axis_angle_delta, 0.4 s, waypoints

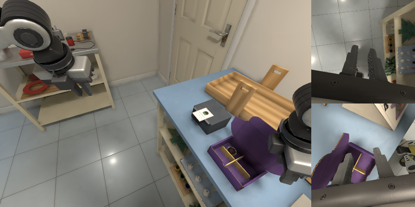R 271 -292 165, -10 -28 -95, -94 33 0, 38. L 412 260 245, 31 6 -95, 19 -98 0, 20. Base. Camera 121 9 512, 70 8 -71, 11 -99 0

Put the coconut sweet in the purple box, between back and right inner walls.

right position: -0.4 -5.9 1.6; rotation: -0.01 0.01 -1.00 31.0
left position: 0.0 0.0 0.0
base: 0.0 0.0 0.0
